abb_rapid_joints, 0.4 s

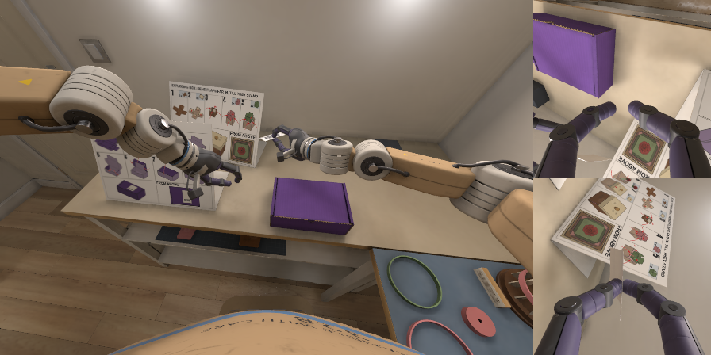R joints 70 29 -83 97 -10 -35 82, 584 -29 1009, 77 54 -34, 29 18 94, 0, tips 0 -6 145, 0 6 146. L joints 109 34 -107 117 -49 -3 89, 418 98 984, 27 -44 -85, -2 88 -47, 13, tips 0 15 146, 0 -14 146. Torso joints 498. Base. Head 0 49. Camera 101 0 1365, 66 0 -75, 0 -100 0
T_ROB_R: MoveAbsJ [70.1,28.8,-83.4,97.4,-9.6,-35.4,81.7], vmax, fine, tool0;
T_ROB_R: g_MoveTo 0.0;
T_ROB_R: Set_thumb [0.0,-6.2,145.4];
T_ROB_R: Set_index [0.0,5.6,146.0];
T_ROB_L: MoveAbsJ [109.4,34.0,-106.7,116.9,-49.0,-2.8,89.0], vmax, fine, tool0;
T_ROB_L: g_MoveTo 12.6;
T_ROB_L: Set_thumb [0.0,14.9,146.2];
T_ROB_L: Set_index [0.0,-14.3,146.5];
Set_torso [498.1];
Set_base [0.0,0.0,0.0];
Set_head [0.0,48.7];

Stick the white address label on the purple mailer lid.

T_ROB_R: MoveAbsJ [70.0,29.1,-83.4,97.4,-9.6,-35.2,81.6], vmax, fine, tool0;
T_ROB_R: Set_thumb [0.0,3.6,140.6];
T_ROB_R: Set_index [0.0,-8.7,139.1];
T_ROB_L: g_MoveTo 12.9;
T_ROB_L: Set_thumb [0.0,15.7,145.8];
T_ROB_L: Set_index [0.0,-14.6,146.6];
Set_base [0.2,0.2,0.0];
